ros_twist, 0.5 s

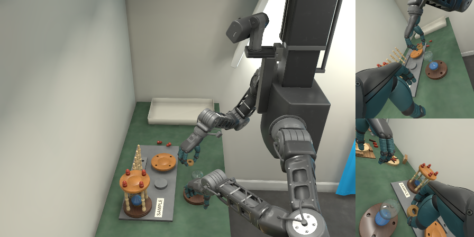R 388 -13 174, 1 0 -100, 84 54 1, 29, tips 15 25 124, 21 69 126, 4 70 125, -13 64 122. L 347 218 176, 0 -1 -100, -57 82 -1, 66, tips 15 -7 124, 21 -87 126, 4 -88 125, -12 -88 122. Base. Camera 373 1136 1184, 5 -83 -56, -100 -5 -1

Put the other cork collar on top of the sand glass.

right_twist: {linear: {x: -0.065, y: 0.075, z: 0.001}, angular: {x: 0.00, y: -0.01, z: 0.00}}
right_gripper: {position: 0.014}
right_thumb: {thumb_x: 0.000, thumb_y: 0.000, thumb_z: 0.000}
right_index: {index_x: 0.000, index_y: 0.000, index_z: 0.000}
right_middle: {middle_x: 0.000, middle_y: 0.000, middle_z: 0.000}
right_ring: {ring_x: 0.000, ring_y: 0.000, ring_z: 0.000}
left_twist: {linear: {x: 0.000, y: 0.000, z: 0.000}, angular: {x: 0.00, y: 0.00, z: 0.00}}
left_gripper: {position: 0.066}
left_thumb: {thumb_x: 0.000, thumb_y: 0.000, thumb_z: 0.000}
left_index: {index_x: 0.000, index_y: 0.000, index_z: 0.000}
left_middle: {middle_x: 0.000, middle_y: 0.000, middle_z: 0.000}
left_ring: {ring_x: 0.000, ring_y: 0.000, ring_z: 0.000}
cmd_vel: {linear: {x: 0.000, y: 0.000}, angular: {z: 0.000}}
